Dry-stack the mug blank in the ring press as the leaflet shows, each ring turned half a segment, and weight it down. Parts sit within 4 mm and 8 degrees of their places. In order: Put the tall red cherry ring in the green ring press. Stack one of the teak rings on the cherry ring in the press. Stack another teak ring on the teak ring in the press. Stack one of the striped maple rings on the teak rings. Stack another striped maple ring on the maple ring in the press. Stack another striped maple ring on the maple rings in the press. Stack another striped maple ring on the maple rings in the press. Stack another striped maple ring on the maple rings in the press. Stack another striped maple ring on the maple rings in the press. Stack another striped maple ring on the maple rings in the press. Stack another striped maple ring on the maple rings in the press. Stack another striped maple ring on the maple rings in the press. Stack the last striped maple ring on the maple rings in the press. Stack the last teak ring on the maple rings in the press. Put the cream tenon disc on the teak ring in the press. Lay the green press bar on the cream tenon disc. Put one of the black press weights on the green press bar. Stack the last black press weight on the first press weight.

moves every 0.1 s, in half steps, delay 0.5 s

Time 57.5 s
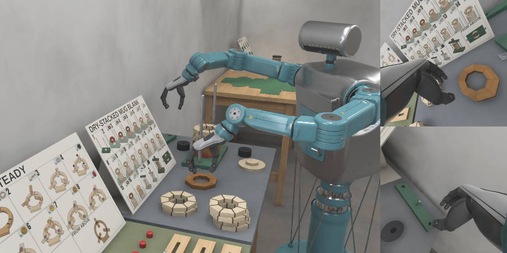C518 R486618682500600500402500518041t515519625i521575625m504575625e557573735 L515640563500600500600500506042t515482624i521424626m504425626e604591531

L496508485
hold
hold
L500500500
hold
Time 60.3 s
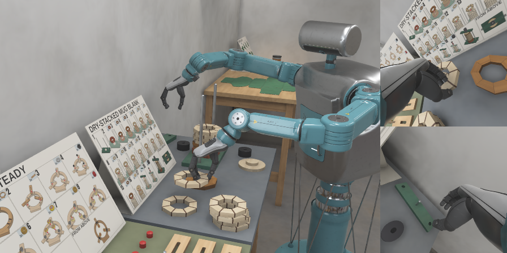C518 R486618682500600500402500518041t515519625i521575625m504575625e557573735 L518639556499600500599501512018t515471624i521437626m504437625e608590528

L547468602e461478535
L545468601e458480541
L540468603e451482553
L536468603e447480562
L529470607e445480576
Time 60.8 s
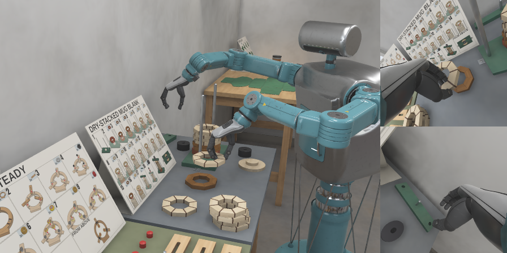C518 R486618682500600500402500518041t515519625i521575625m504575625e557573735 L532632581499600500599501512019t515470624i521437626m505436625e607588529

L520470609e447478581
L503474608e450480594
L484482606e457484599
L461490599500502500500e465490598
L447500586e474496589
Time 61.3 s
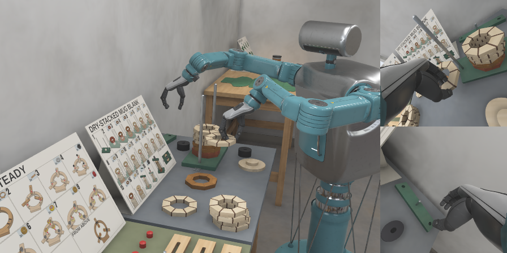C518 R486618682500600500402500518041t515519625i521575625m504575625e557573735 L543623609499600500599501512019t515471624i521437626m505436625e595583541

L447510566e484502572
L458516547t503480493m500507497e491498551
L476514524e497490527
L490510509e500486511
L496506500502500501500
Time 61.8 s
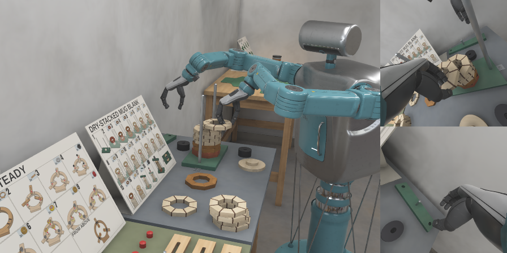C518 R486618682500600500402500518041t515519625i521575625m504575625e557573735 L541618634500600500599500512019t515471624i521437626m505436625e583578566

hold
hold
hold
hold
L502508501t501490498i499508498m500504499
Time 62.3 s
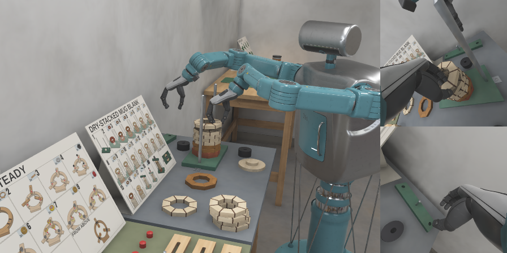C518 R486618682500600500402500518041t515519625i521575625m504575625e557573735 L532622645500600500599500511018t515470624i521437626m504436625e580576578

L502516501500498500500t500500501i500501500m500501500
L502516501t500501500i500499500m500499500
L500510500t500501500i500498500m500498500
L500504500t500501499i500498500m500497500
L500502500t500502500i500497500m500497500
Lt500508500i500491500m500492500
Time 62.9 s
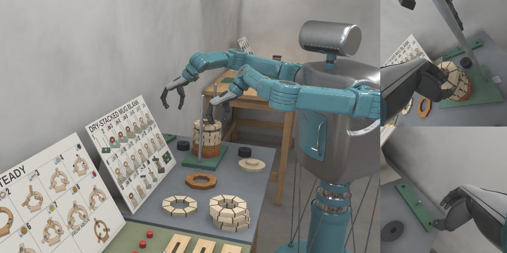C518 R486618682500600500402500518041t515519625i521575625m504575625e557573735 L532623645500600501599500512019t515471624i521437626m504436625e580577578

Lt500508500i500490500m500492500
hold
Li500497499m500497500
hold
L500490496
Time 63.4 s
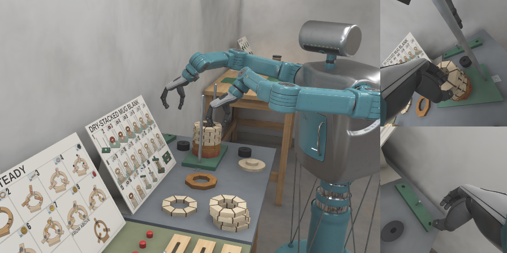C518 R486618682500600500402500518041t515519625i521575625m504575625e557573735 L532625645500600500599500512026t515474624i521433626m504433626e580578578

L502472490
L508466466500496500500
L515478432500492500500
L516490404500488500500e520494415
L513500392500486500500e526496411
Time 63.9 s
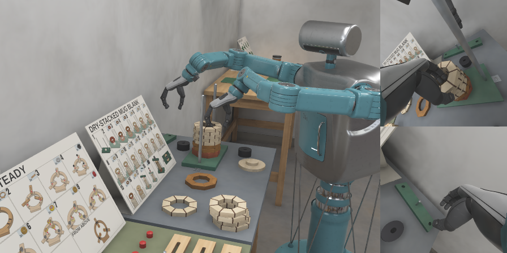C518 R486618682500600500402500518041t515519625i521575625m504575625e557573735 L532625645500600500599500512042t515482624i521425625m504425626e580578578

L502510392498484499500e529502419
L489520395499480497500e529514430
L477530398499478497500e528518440
L469536401500478500500e526520450
L463542405500478500500e522522460
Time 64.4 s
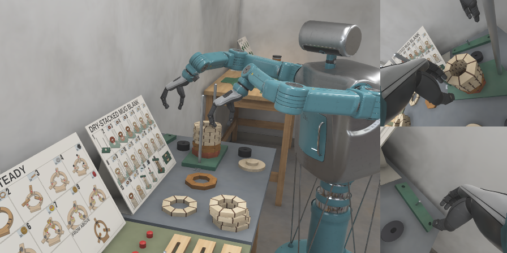C518 R486618682500600500402500518041t515519625i521575625m504575625e557573735 L535619632499600501598501517042t515482624i521425625m504425626e583575566

L458544407500478500500e518524469
L454546410500478500500e514524478
L456546411498476499500e512522483
L457544409500478500500e507522490
L455542408499478502500
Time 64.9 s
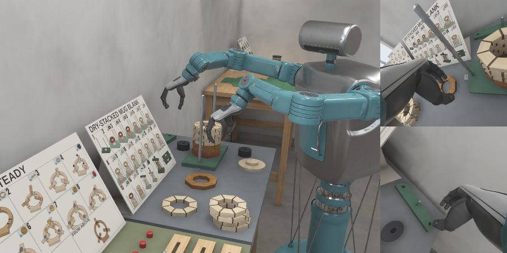C518 R486618682500600500402500518041t515519625i521575625m504575625e557573735 L530626602500600501593500536042t515482624i521425625m504425626e590579548

L458542407499480502500
L460540408499482502500
L460538408499482502500
L461534411499484502500
L467530422499490502500
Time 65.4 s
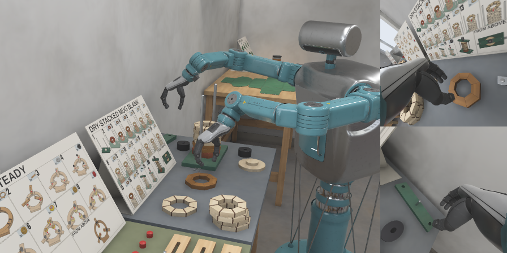C518 R486618682500600500402500518041t515519625i521575625m504575625e557573735 L518638577501600501584499555042t515482624i521425625m504425626e594585542

L475522439499494502500e494506508
L484514458500496500500
L489504475
L495502491
L498502499
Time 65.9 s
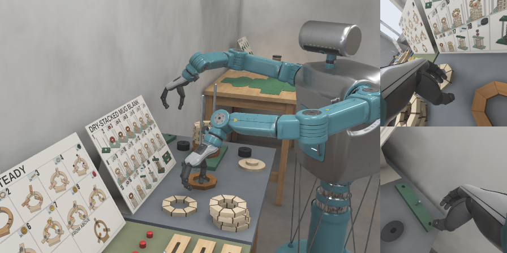C518 R486618682500600500402500518041t515519625i521575625m504575625e557573735 L509648555500600500574499567042t515482624i521425625m504425626e594591542

hold
hold
hold
L500514500t500494500i500505500m500506499
L500530500t500488500i500510500m500512499
